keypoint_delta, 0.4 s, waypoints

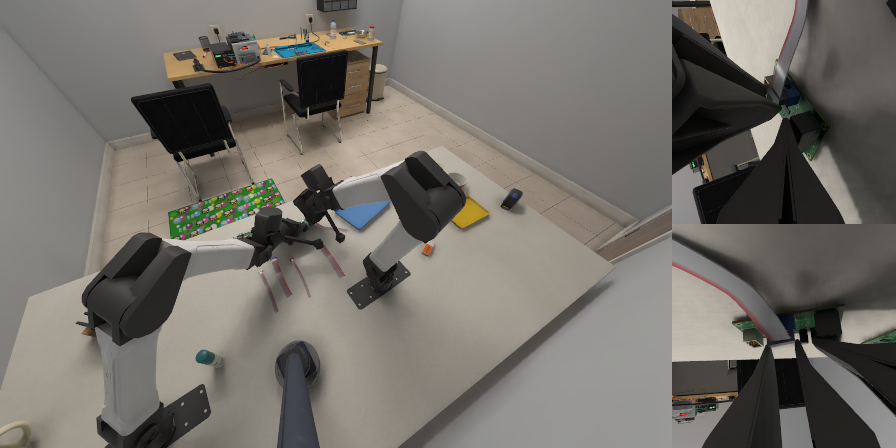R -90 609 494, -53 73 42, -58 5 -82, 16. L -110 613 472, 22 50 84, -30 85 -43, 0. Camera 638, 0 79 61, 100 0 0

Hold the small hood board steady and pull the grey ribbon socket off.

R507495516473493482479484489 L500500500500500500500500500
